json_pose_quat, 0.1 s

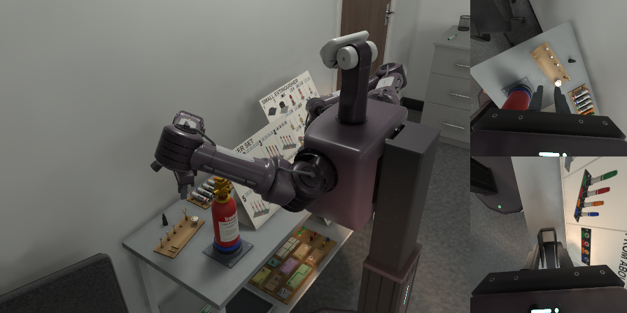R 330 -324 84, 0 0 -100, 100 -5 0, 32. L 533 205 233, 19 0 -98, 85 -50 16, 22. Base. Camera -350 924 1084, 56 -63 -54, -77 -63 -7
{"right": {"position": [0.330, -0.324, 0.084], "rotation": [0.000, -0.724, -0.690, 0.000], "gripper": 0.032}, "left": {"position": [0.533, 0.205, 0.233], "rotation": [0.047, 0.862, 0.498, 0.082], "gripper": 0.022}, "base": [0.000, 0.000, 0.000]}

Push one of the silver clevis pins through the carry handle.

{"right": {"gripper": 0.000}, "left": {"position": [0.555, 0.226, 0.191], "rotation": [0.047, 0.832, 0.547, 0.073]}}
